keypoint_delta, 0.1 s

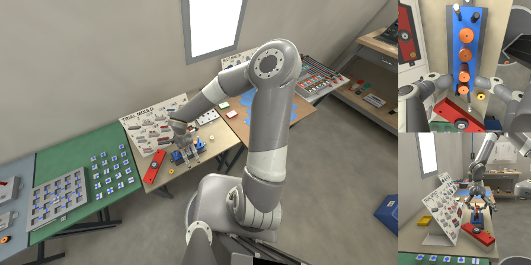R -91 754 351, 0 100 0, 49 0 -87, 37, tips 0 -31 158, 30 124 158, 0 29 160, -30 124 158. Base. Camera 859, 0 85 52, 100 0 0

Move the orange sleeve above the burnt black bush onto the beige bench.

R500505499502500496497500504t500500500i500501499m500500500r500502499 B500500500
